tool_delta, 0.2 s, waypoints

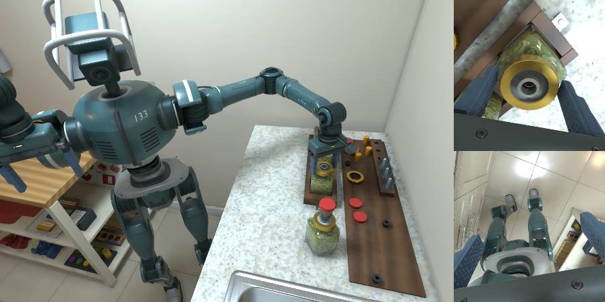R -436 365 427, 0 100 0, -96 0 -29, 110. L 262 630 674, 0 100 0, -96 0 -29, 68. Base. Camera 761, -7 61 79, 99 11 0

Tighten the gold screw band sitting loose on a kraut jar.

R500500500 L500500501500500444500 B500500500
